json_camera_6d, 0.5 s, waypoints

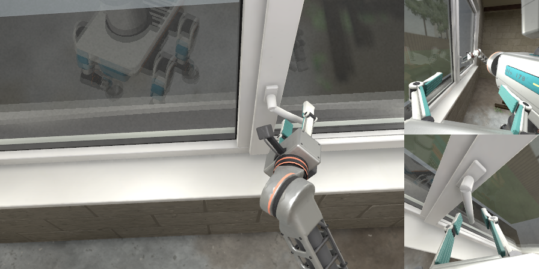R 212 -35 965, 24 -55 80, 58 -58 -57, 55. L -519 250 746, 96 -26 14, 29 92 -25, 144. Camera 2004, -5 -41 -91
{"right": {"position": [0.212, -0.035, 0.965], "rotation": [-0.779, -0.601, -0.179, 0.579, -0.578, -0.575], "gripper": 0.055}, "left": {"position": [-0.519, 0.250, 0.746], "rotation": [0.061, -0.278, -0.959, 0.288, 0.925, -0.249], "gripper": 0.144}}

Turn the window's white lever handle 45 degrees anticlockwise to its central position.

{"right": {"position": [0.217, 0.013, 0.920], "rotation": [-0.783, -0.600, -0.165, 0.569, -0.583, -0.580], "gripper": 0.060}, "left": {"position": [-0.519, 0.249, 0.747], "rotation": [0.061, -0.278, -0.959, 0.288, 0.925, -0.250], "gripper": 0.144}}
